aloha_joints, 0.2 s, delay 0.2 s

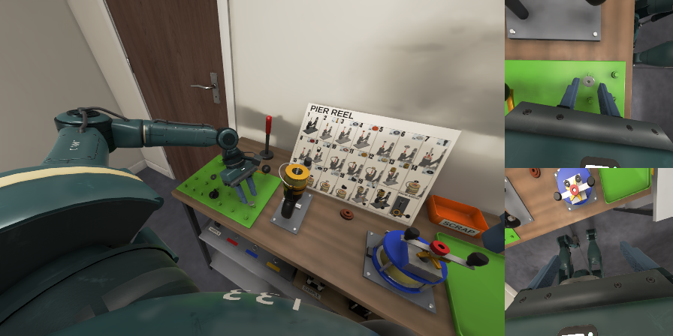R joints 131 45 -94 119 -53 98 -105, 317 -154 317, 0 0 -100, 0 -100 0, 110. L joints 81 74 -98 107 106 -65 -71, 399 293 36, -2 -41 -91, -99 11 -2, 35. Torso joints 334. Base. Head 37 40. Camera 97 51 484, 61 46 -64, 60 -80 0
[1.421, 1.296, -1.706, 1.865, 1.849, -1.127, -1.234, 0.32, 2.289, 0.792, -1.647, 2.077, -0.917, 1.705, -1.831, 1.00, 0.334, 0.000, 0.000, 0.000, 0.646, 0.699]

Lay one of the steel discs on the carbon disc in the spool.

[1.380, 1.263, -1.721, 1.859, 1.814, -1.076, -1.215, 0.32, 2.289, 0.792, -1.647, 2.077, -0.917, 1.705, -1.831, 1.00, 0.334, 0.000, 0.000, 0.000, 0.643, 0.700]
